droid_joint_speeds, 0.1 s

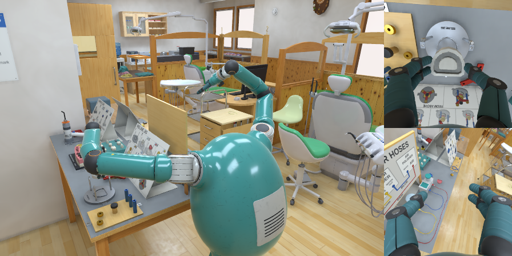R joints 114 78 -37 120 84 -102 131, 437 -211 502, 83 5 -56, 26 -92 31, 81, tips 0 -50 146, 12 48 147, -12 48 147. L joints 81 69 -57 73 -92 97 18, 552 387 129, 0 1 -100, 100 -7 0, 61, tips 0 39 145, 12 -37 147, -12 -40 147. Torso joints 470. Base. Camera -671 728 801, 74 -57 -35, -61 -79 -1

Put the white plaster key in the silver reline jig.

[0.00, -0.01, -0.01, -0.01, -0.01, 0.00, 0.00, 0.36, 0.000, 0.000, 0.000, 0.000, 0.000, 0.000, 0.000, 0.000, 0.000, -0.16, 0.00, -0.02, 0.04, -0.04, -0.16, 0.00, 0.64, 0.000, 0.000, 0.000, 0.000, 0.000, 0.000, 0.000, 0.000, 0.000, 0.000, 0.000, 0.000, 0.00]
